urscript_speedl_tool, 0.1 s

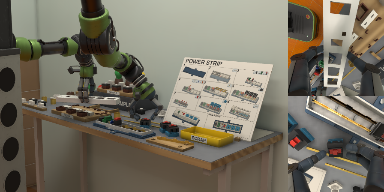R 5 408 1659, 4 100 -1, -97 4 24, 44, tips 0 -31 131, 12 30 132, -12 30 132. L -238 337 1767, 0 100 -1, 25 1 97, 51, tips 0 33 145, 12 -35 146, -12 -35 146. Base. Camera 444, 0 18 98, 100 0 0

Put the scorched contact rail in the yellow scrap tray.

speedl(in_tool([0.000, 0.000, 0.000, 0.00, 0.00, 0.00]), a=5) # right
rq_move(149) # right
set_thumb([0.000, 0.000, 0.000]) # right
set_index([0.000, 0.000, 0.000]) # right
set_middle([0.000, 0.000, 0.000]) # right
speedl(in_tool([0.000, 0.000, 0.000, 0.00, 0.00, 0.00]), a=5) # left
rq_move(181) # left
set_thumb([0.000, 0.000, 0.000]) # left
set_index([0.000, 0.000, 0.000]) # left
set_middle([0.000, 0.000, 0.000]) # left
set_base([0.000, 0.000, 0.00])
